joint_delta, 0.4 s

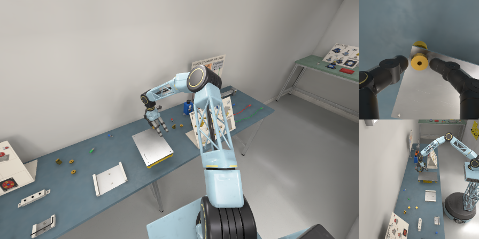R joints 23 60 43 83 -46 55 -171, 834 37 122, 0 1 -100, -92 -40 0, 32, tips 0 -29 176, 30 125 157, 0 26 178, -30 124 157. Torso joints 631. Base. Camera 16 170 928, 68 -30 -68, -40 -92 0

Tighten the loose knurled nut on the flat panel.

R498499498499503500511489t500507500i500500500m500495500r500500500
